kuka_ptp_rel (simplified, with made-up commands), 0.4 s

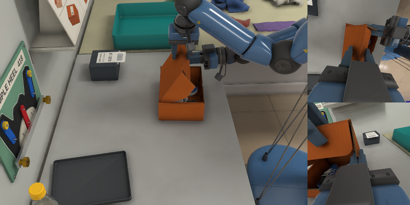R joints -24 -7 88 -105 -19 106, 573 -66 120, 99 11 -7, 11 -99 1, 6. L joints -17 29 90 14 -109 -62, 578 9 188, 7 -27 -96, -99 -10 -5, 38. Torso joints 722. Base. Camera 538 1001 826, 11 -75 -65, -99 -11 -3

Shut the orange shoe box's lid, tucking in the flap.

R: PTP_REL {A1 0.02, A2 -0.02, A3 0.00, A4 -0.32, A5 0.02, A6 0.34}
R: GRIP(20.1)
L: PTP_REL {A1 0.00, A2 -0.25, A3 0.56, A4 -0.12, A5 0.06, A6 -0.04}
L: GRIP(35.2)
